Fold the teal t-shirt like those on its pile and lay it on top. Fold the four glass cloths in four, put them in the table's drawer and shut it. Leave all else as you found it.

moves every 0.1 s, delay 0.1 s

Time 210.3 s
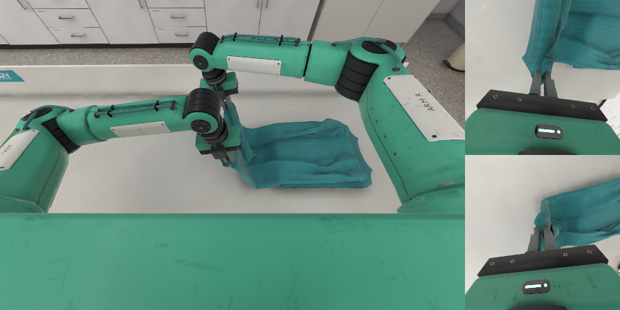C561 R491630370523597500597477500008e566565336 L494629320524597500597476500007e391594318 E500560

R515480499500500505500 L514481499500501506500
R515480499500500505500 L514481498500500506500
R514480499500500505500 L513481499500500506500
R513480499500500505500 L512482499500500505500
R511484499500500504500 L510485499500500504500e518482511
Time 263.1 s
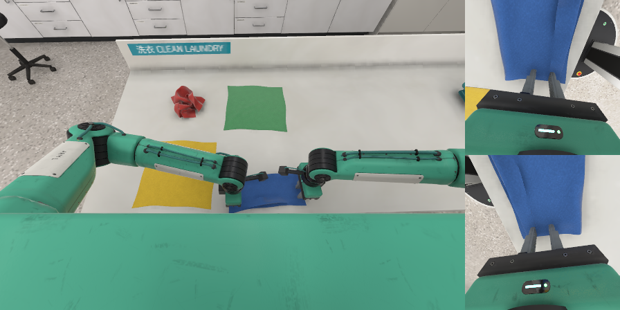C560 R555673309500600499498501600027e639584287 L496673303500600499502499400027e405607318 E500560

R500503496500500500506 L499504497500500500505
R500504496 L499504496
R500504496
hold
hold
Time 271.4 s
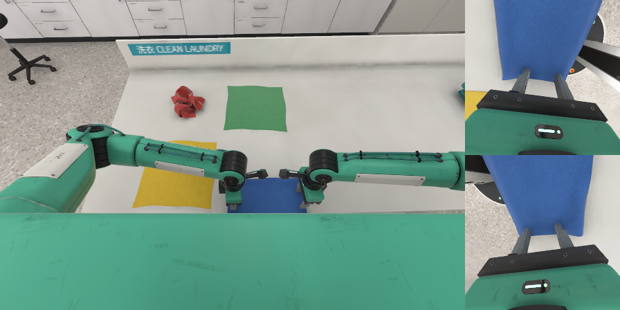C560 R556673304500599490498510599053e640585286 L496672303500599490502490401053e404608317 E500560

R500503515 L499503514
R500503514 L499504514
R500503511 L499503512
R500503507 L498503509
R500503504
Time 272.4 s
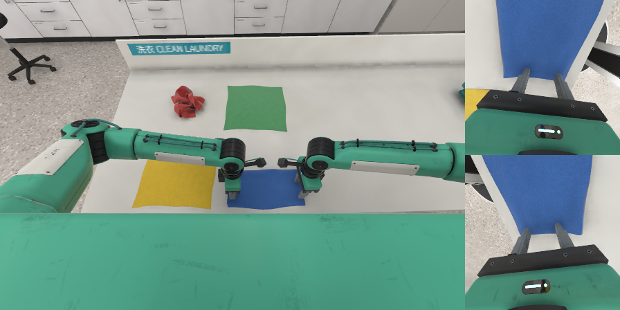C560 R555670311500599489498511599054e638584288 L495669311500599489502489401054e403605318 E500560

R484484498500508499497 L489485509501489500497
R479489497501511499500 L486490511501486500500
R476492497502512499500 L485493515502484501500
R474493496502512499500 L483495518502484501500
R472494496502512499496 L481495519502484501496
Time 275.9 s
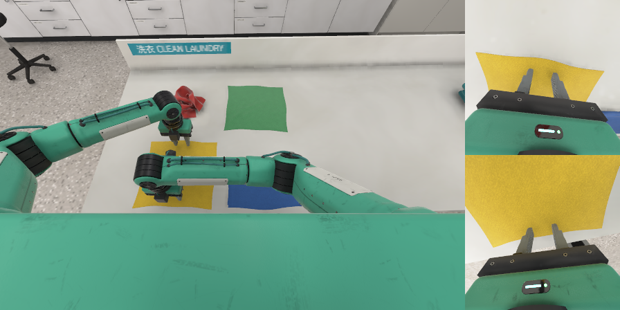C561 R442669302500600499600500495040e535624305 L445669359500600499600500496040e372598303 E500560

hold
hold
L502499499
R502499499 L502498499
L502498499
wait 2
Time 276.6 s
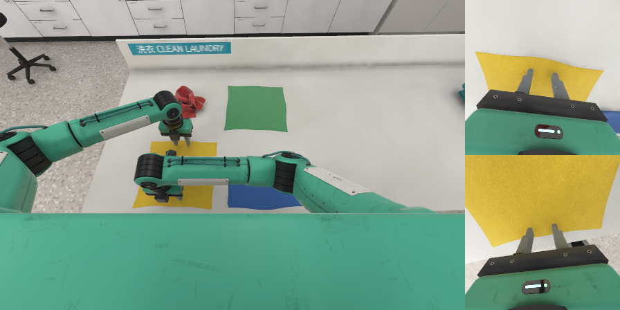C560 R442669302500600499600500495040e536624305 L445669359500600499600500496040e372598303 E500560

hold
R501501499 L501501500
R500504499 L501503500
R499506499501501500500 L501505500501501500500
R498507499 L500506501
R498506499 L500505500
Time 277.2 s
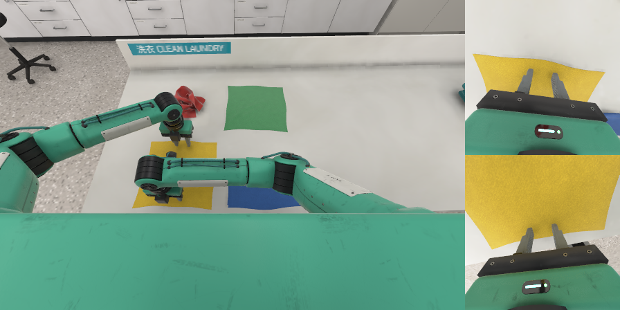C561 R442671302500600499600500495040e535624304 L445671360500600500600500495040e373598303 E500560

R499504499501500500500 L501503500
hold
hold
hold
R501500499 L501500499
R501501499 L501501499
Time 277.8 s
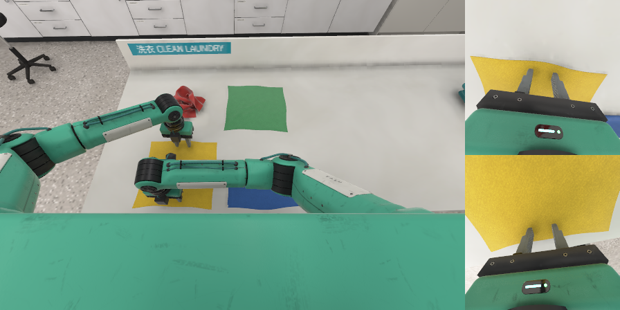C560 R441673302500600500600500495040e535625304 L445672360500600500600500495040e373599303 E500560

R501502499 L501502499
hold
R501502499 L500501499
L500502499
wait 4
R501502499500500499496 L500502499500500501496
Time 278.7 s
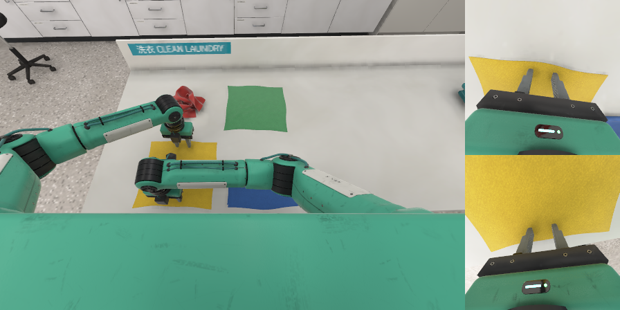C560 R441673302500600500600500494040e534625304 L445673360500600500600500495040e373600303 E500560

hold
hold
hold
R502502499500500500495 L500502499500500500495
hold
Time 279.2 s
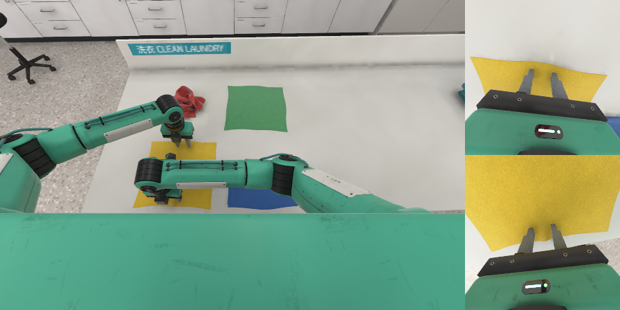C560 R441673302500600500600500494036e534625304 L445673360500600500600500495036e373600303 E500560

hold
hold
R502502499500500499496 L500501499500500501495
hold
L501502499
hold
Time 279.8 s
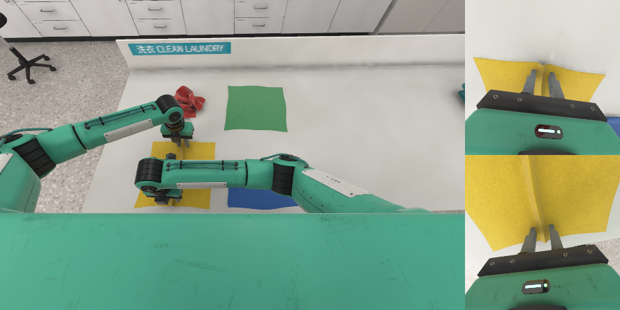C560 R441673302500600500600500494027e534625304 L445673360500600501600500495026e373600303 E500560

R502502500500500500495 L500502498499500500496
hold
L500502499
R501502499
R501502499500500499496 L500502499500500500496
hold
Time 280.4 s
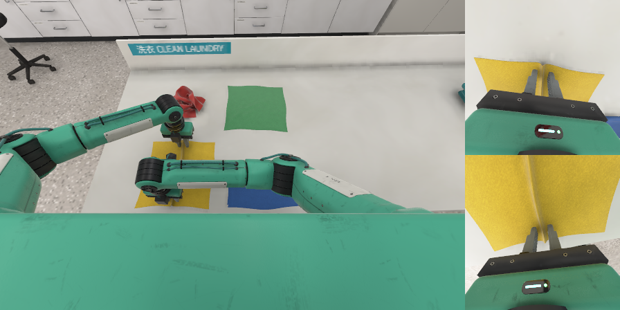C560 R441673302500600500600500494022e535625304 L445673360500600500600500495022e373600303 E500560

hold
hold
R502502499500500500495 L501502499500500501495
hold
hold
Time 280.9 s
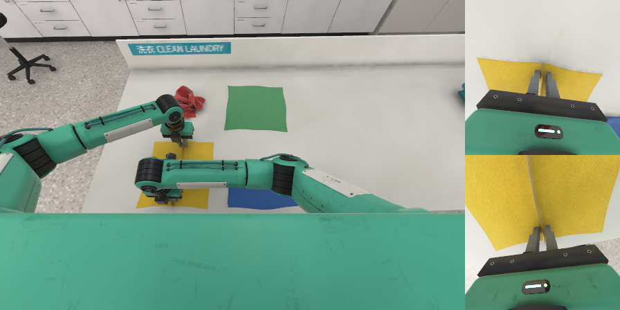C560 R441673302500600500600500495013e535625304 L445673360500600500600500495013e373600303 E500560

hold
R502503499500500499496 L500501499500500500496
hold
R501502499 L500502498
hold
R502502500500500500497 L501502499500500500497
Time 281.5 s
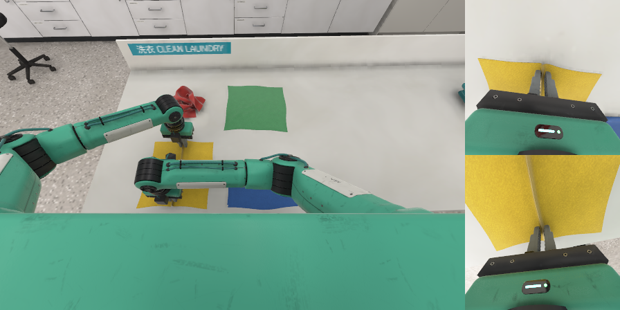C560 R441673302500600500600500495009e534625304 L445673360500600500600500495009e373600303 E500560

hold
R501502499500500500505 L501502499500500500504
hold
R502502500500500500495 L500501498499500500495
hold
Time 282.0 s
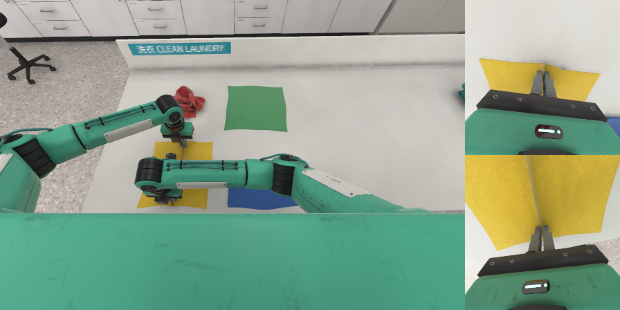C560 R441673302500600500600500495006e534625304 L445673360500600501600500495005e373600303 E500560

L501502499
R501502499
hold
hold
R501495499 L501495499
R501487499 L501487499
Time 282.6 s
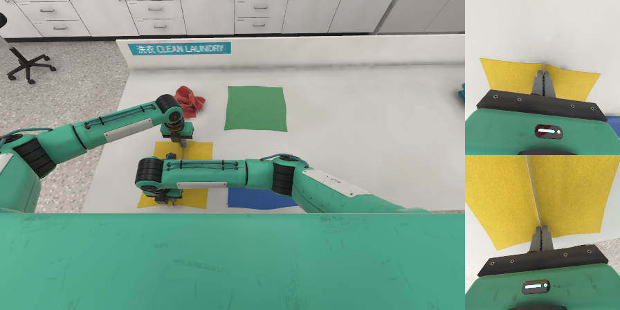C560 R441673302500600500600500495002e535625304 L445673360500600500600500495002e373600303 E500560

R501478499500501499500 L501477499
R501472499 L501471499501500501500
R500470499501499500500e495487512 L500470499
R499470500e496477520 L499471499499499500500
R498471500500498500500e495472523 L497471500499498500500
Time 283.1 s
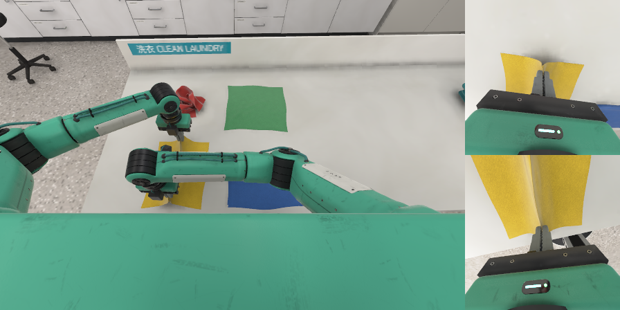C560 R441659302500600501600500495002e533621307 L445659360500600501600500495002e371595304 E500560

R497472500499498500500e494471521 L495472500500498500500
R496473499499498500500e492472518 L492472500500498500500
R494472499500497500500e491470517 L489471500500497500500
R493472499500497500500e490469516 L487472500500497501500
R493474500500498500500e490469514 L486474500500498501500
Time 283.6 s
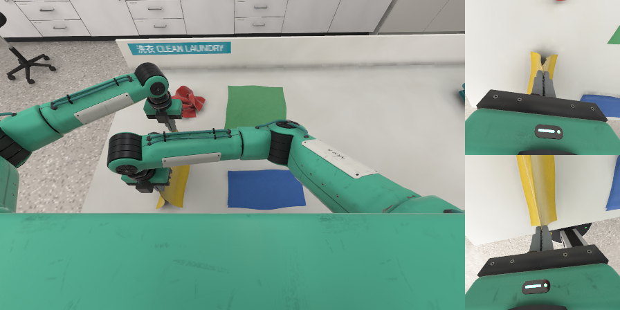C561 R438644302501600500600499499002e529605318 L440644360500600500600500499002e367589303 E500560

R494480500500498500500e492476510 L488480500500498500500
R497486499e495483506 L492486500
R499492499 L497493499
L500497499
hold
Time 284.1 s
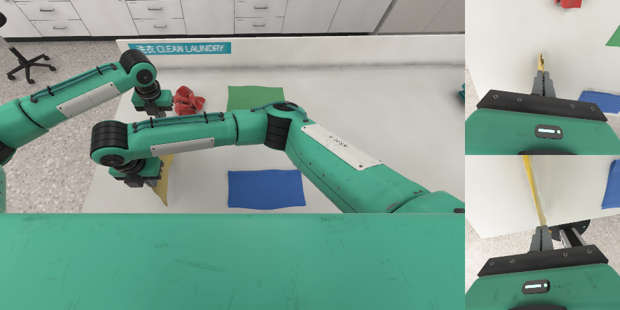C560 R436637302501600500600499502002e526594323 L435637361500600500600500502002e363584302 E500560

hold
hold
hold
hold
hold
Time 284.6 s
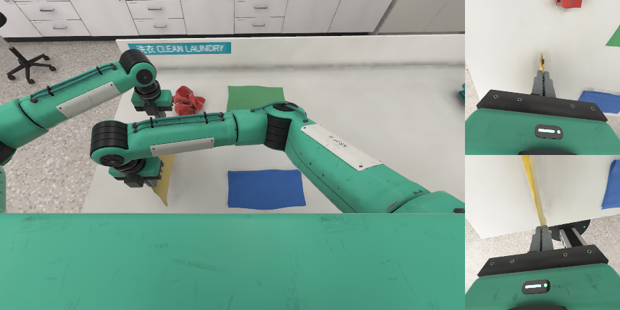C561 R436637302501600500600499501002e526594323 L435637361500600500600500502002e363584301 E500560

hold
hold
hold
hold
hold
